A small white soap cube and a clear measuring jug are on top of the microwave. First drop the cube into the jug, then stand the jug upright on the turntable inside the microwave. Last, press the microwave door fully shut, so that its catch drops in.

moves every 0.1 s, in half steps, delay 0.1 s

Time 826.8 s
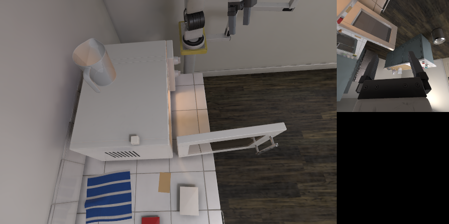C566 R549595363516590460571518568068

hold
R493502496502494501500
R481508490506484506500
R462514477511472513500
R444520465516458518500
R430526457515448522500
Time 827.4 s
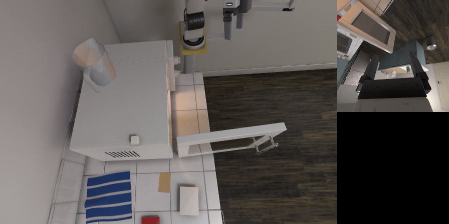C566 R543597359515593468558518579068

R421528453515442526496
R418528451513440530500
R416530450512440532500
R415530447508438532500
R414530444503438531500
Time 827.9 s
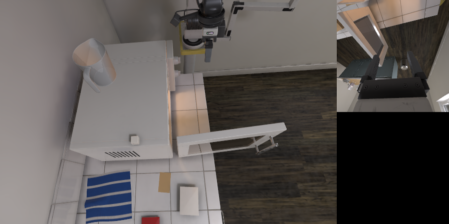C566 R522605347503599486505514599064

R413528442499438531500
R414528440497438530497
R413530437494438528500
R414530435489436528500
R414530435487436527500
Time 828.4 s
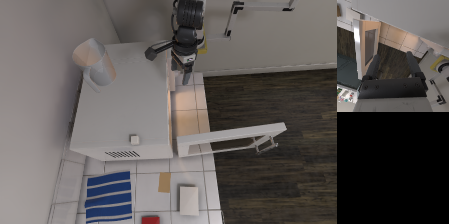C566 R498613331485597480447509584061

R415530434485436524500
R416530432484436521500
R421530432483438518500
R426530435481440515500
R429528439480444512500
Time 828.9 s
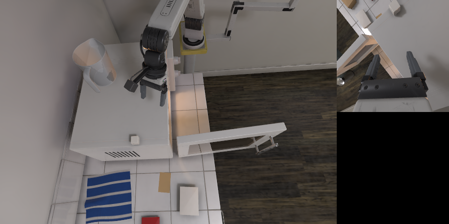C566 R478620315483590459411504545061

R432526440481446510500
R437528443482450508500
R452528454484460505500
R470524463486472501500
R485516478490484501500
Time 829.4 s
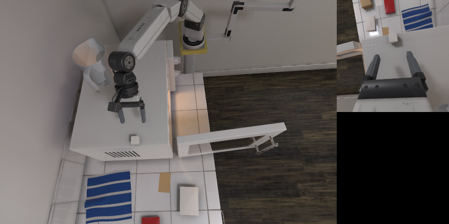C566 R460628299502580440400500498061

hold
hold
R502500501500500500500
R501500498500500500494
R502508492
R503524479500502500487
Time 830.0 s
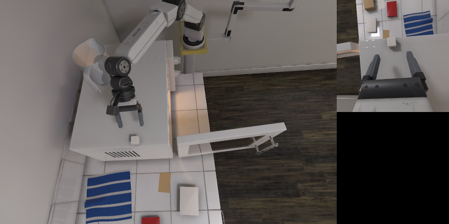C566 R459630297504578437400500493061

R504538468
R505544462500504500496
R503538465
R502532471500502500500
R502522480500502500500
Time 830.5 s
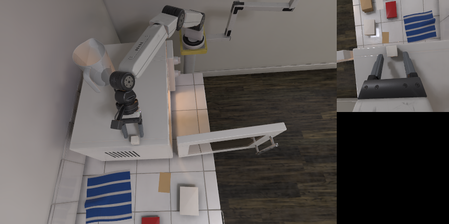C566 R460639289503578437400500495044

hold
hold
R500498500500500500460
R500500500500500500460
R500500500500500500471
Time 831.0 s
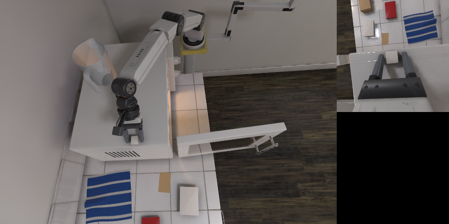C566 R460641287502578437400500496029

hold
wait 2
R500484509
R497464521500502500500
R489444537501506498500
R481436551504510500500
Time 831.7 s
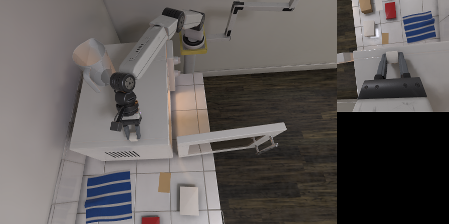C566 R460638289502578437400500497024

R469434565507516499500
R462438575509522500500
R457442579510524499500
R454442580510524499500
R454442580512526499500
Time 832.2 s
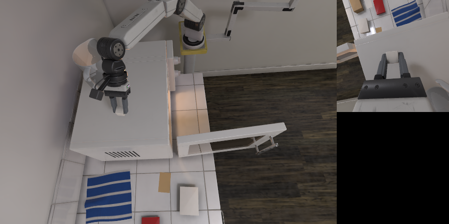C566 R450620308492582444401500515024

R454442580512526499500
R454442580511526497500
R454444580509526496500
R456446581509524496500
R454452584511524497500
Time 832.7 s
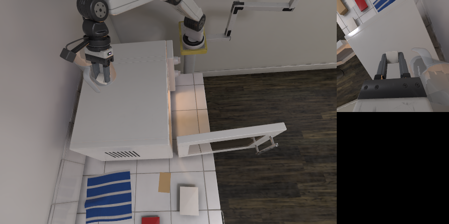C566 R440606328482587454407500536024

R452466588512524495500
R450482591513524493500
R453498586513522493500
R458510577510518494500
R468514560507512495500
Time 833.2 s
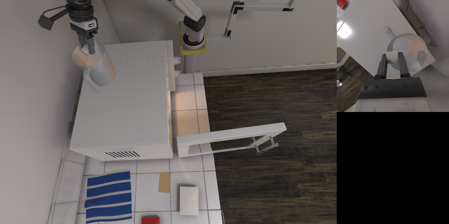C566 R426599353478592469418500557024

R478512540506508497500
R490508519
hold
hold
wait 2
R501514498
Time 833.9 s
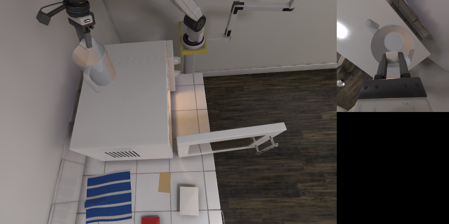C566 R422601361479594473420500561024

R501528498
R501538498
R501540498
R501536498
R503530499500500500522
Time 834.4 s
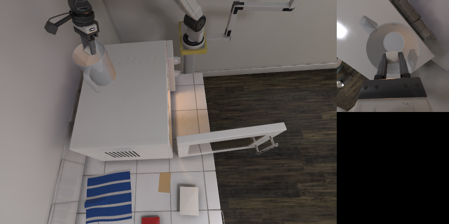C566 R422609360479594473420500561024

hold
R500506500
hold
hold
hold
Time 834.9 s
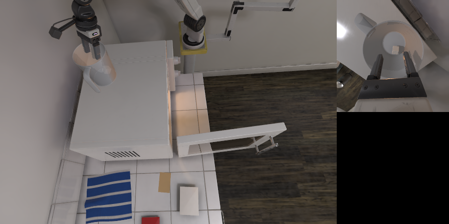C566 R423612360479594473420500560046

R498480495496510503500
R495458488489520508500
R493434480485532515500
R495424472482540520495
R509446450479544527500
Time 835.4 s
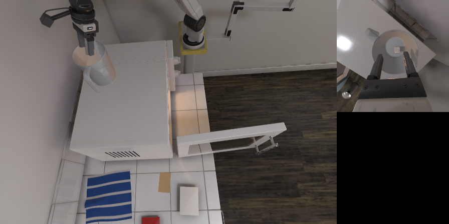C566 R422602357467590470432499574046

R524476431476542532495
R537502422479538534500
R540516426482534533497
R535526435485532533500
R527532446486532534500
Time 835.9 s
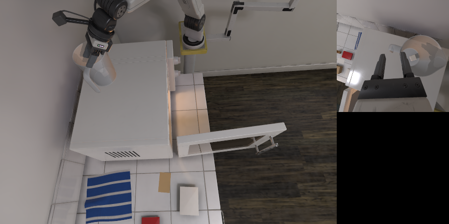C566 R429599339433569473463499593034

R517542464488532535500
R508550481491532534500
R497558501494532533500
R492560511496530532497
R491550513497524526497
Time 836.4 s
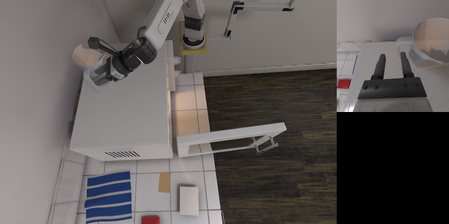C566 R432612333410543492491500600034

R493534510499516518500
R494518506500508509500
hold
hold
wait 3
R484502500
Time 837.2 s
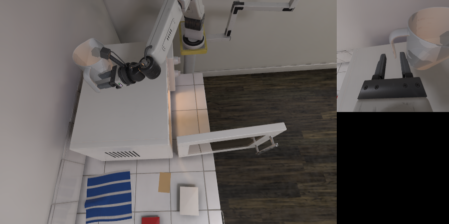C566 R430618335405533501501500600031

R468504501
R456508501
R457508499
R462506500
R470504500
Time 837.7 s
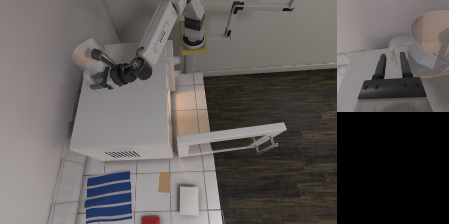C566 R423619335406533501501500600031

R482502499
R494502499
hold
R500498500500500500469
hold
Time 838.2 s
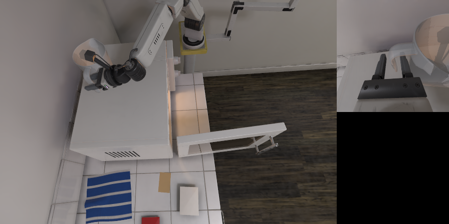C566 R418620335406533501501500600031

hold
hold
R500502500
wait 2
R506484506
R515466510
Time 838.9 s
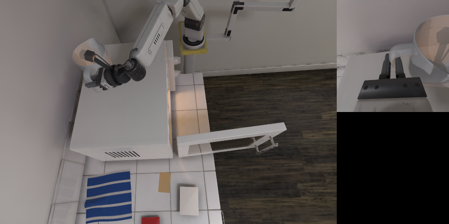C566 R418620335405533501501499600010

R544456508499496502500
R571462500502494501500
R592476491502492501500
R602492485500490500500
R608500481500488500500
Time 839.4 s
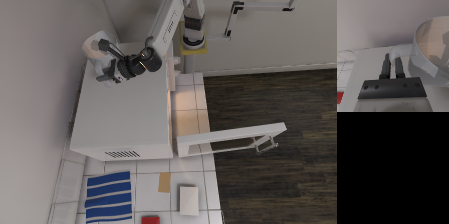C566 R432612336405532497497500600010

R608500481503488499500
R606500480503488499500
R605500482502490501500
R605500482502490501500
R606500480500488500500
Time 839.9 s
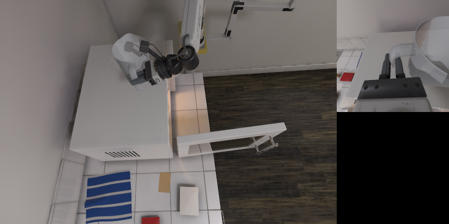C566 R461612330406533487487500599010

R608500481500488500500
R608500481502488501500
R606500480502488501500
R606502480502490501500
R606504480500490500500
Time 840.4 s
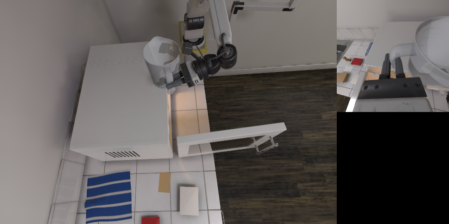C566 R490612325408532478476499597010

R604510479500488500500
R597528480503486499500
R588550480503486499500
R568574480502486501500
R546590482502488501500
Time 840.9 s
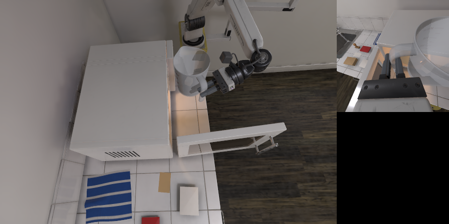C566 R518620319412533467464499593010

R526600485500490500500
R517606486500490500500
R511608488502490501500
R509606487502490501500
R505606487502490501500
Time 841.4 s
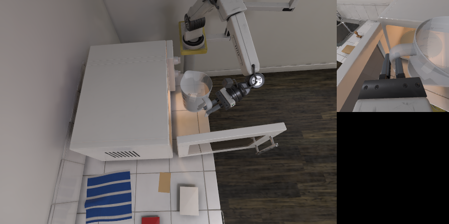C566 R525648315415533458455499590010

R501606489502492501500
R490598493500494500500
R482588495
R480564496503498499500
R483542498
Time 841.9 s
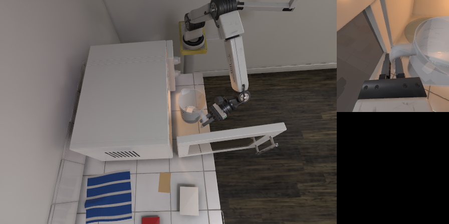C566 R523674312418532453450500587010

R491520500
R497506501
hold
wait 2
R479500500
R457500499
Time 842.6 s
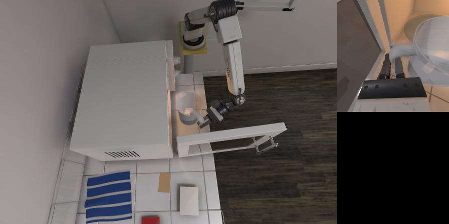C566 R521678312418533453450499587010

R430500499
R412500498
R399502498
R394502497
R394502497
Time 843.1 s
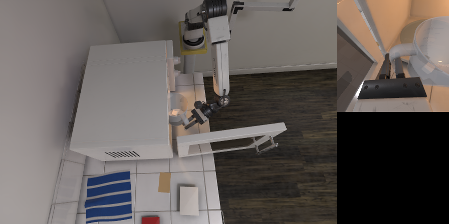C566 R502678312418533453450499587010

R396502498
R396502498
R397502497
R405502499
R419506499
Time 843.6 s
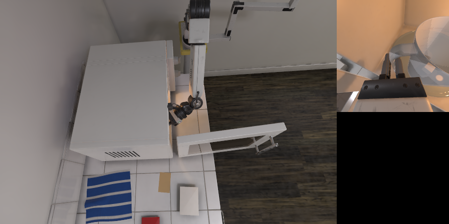C566 R473679311418533453450499587010

R448516499
R478522499
R496516500
hold
hold
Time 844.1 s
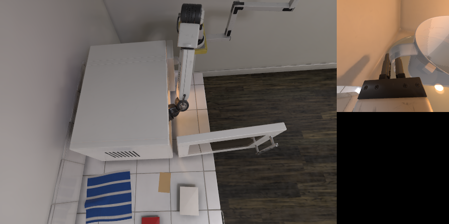C566 R461682311418533453450498587010

hold
R500504500496500498522
hold
hold
hold
hold
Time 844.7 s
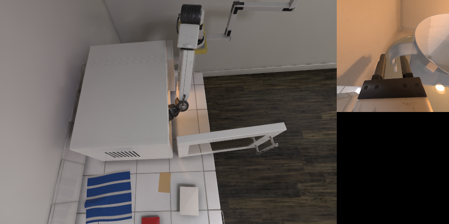C566 R461683311418533453450499587032

hold
R518498512
R539498524
R564498533
R586498535
R602496526
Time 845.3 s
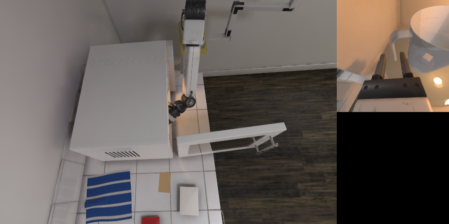C566 R469682315418533453450499587032

R608494511
R611486501501496498500
R611478497504492497496
R607464492506486494500
R601452486507480492491
